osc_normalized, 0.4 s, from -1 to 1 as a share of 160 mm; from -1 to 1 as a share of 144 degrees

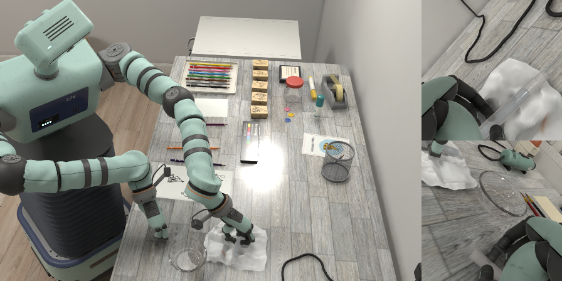R 658 30 0, 5 12 -99, 94 -34 0, 1, tips 15 29 90, 16 47 92, 5 38 53. L 808 165 3, 3 -4 -100, -77 -64 0, 1, tips 14 -29 90, 15 -49 91, 5 -37 55. Camera 1311 -344 1004, -57 47 -67, 63 77 0

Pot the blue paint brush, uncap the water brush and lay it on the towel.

[0.000, 0.000, 0.000, 0.000, 0.000, 0.000, 0.76, 0.000, -0.042, -0.001, -0.007, 0.048, 0.001, 0.000, 0.000, 0.007, -0.002, -0.001, -0.005, 0.000, 0.000, 0.000, 0.53, -0.012, 0.085, 0.018, -0.013, -0.084, 0.017, 0.000, -0.001, 0.025]
